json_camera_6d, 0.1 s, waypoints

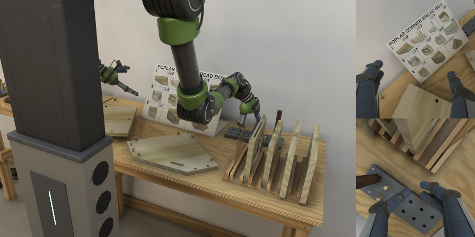R 317 57 1312, 7 96 27, -96 14 -24, 18, tips 0 -18 146, 12 17 146, -12 17 146. L -220 -173 1373, 66 11 74, 37 81 -45, 126, tips 0 75 145, 12 -74 147, -12 -74 147. Base. Camera 654, 2 -91 -42
{"right": {"position": [0.317, 0.057, 1.312], "rotation": [0.266, 0.242, -0.933, -0.961, 0.142, -0.237], "gripper": 0.018, "thumb": [0.000, -0.018, 0.146], "index": [0.012, 0.017, 0.146], "middle": [-0.012, 0.017, 0.146]}, "left": {"position": [-0.220, -0.173, 1.373], "rotation": [0.654, -0.574, -0.493, 0.373, 0.811, -0.450], "gripper": 0.126, "thumb": [0.000, 0.075, 0.145], "index": [0.012, -0.074, 0.147], "middle": [-0.012, -0.074, 0.147]}, "base": [0.000, 0.000, 0.000]}

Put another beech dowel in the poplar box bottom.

{"right": {"position": [0.386, 0.053, 1.336], "rotation": [0.413, 0.271, -0.869, -0.906, 0.216, -0.363], "gripper": 0.017, "thumb": [0.000, -0.018, 0.146], "index": [0.012, 0.018, 0.147], "middle": [-0.012, 0.017, 0.146]}, "left": {"position": [-0.220, -0.173, 1.372], "rotation": [0.654, -0.574, -0.494, 0.373, 0.812, -0.450], "gripper": 0.126, "thumb": [0.000, 0.075, 0.145], "index": [0.012, -0.074, 0.147], "middle": [-0.012, -0.074, 0.147]}, "base": [0.000, 0.000, 0.000]}
